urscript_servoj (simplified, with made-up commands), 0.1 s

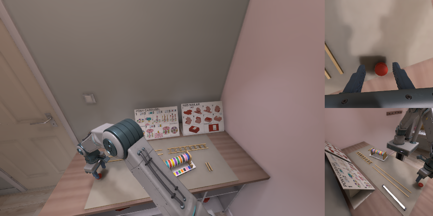R joints -43 45 8 85 -7 50 -18, 451 437 74, 0 -1 -100, -95 32 0, 52. Torso joints 543. Base. Camera 13 135 740, 85 -16 -50, -18 -98 0
servoj([-0.7535, 0.7908, 0.1323, 1.4867, -0.1228, 0.8790, -0.3226])
rq_move(134)
set_torso([0.543])
set_base([0.000, 0.000, 0.0000])

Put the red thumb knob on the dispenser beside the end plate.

servoj([-0.7590, 0.8035, 0.1326, 1.4767, -0.1217, 0.8683, -0.3147])
set_base([0.000, 0.000, -0.0002])
